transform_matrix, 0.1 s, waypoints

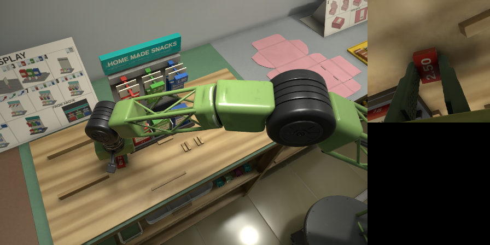R 1131 68 24, 0 0 -100, 86 51 0, 27. Base. Camera 879 393 806, 8 -57 -82, -98 -20 5
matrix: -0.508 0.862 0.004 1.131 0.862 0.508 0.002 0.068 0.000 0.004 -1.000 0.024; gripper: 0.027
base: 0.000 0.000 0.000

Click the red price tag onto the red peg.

matrix: -0.503 0.864 0.018 1.130 0.864 0.504 -0.001 0.067 -0.010 0.015 -1.000 0.039; gripper: 0.016
base: 0.000 0.000 0.001
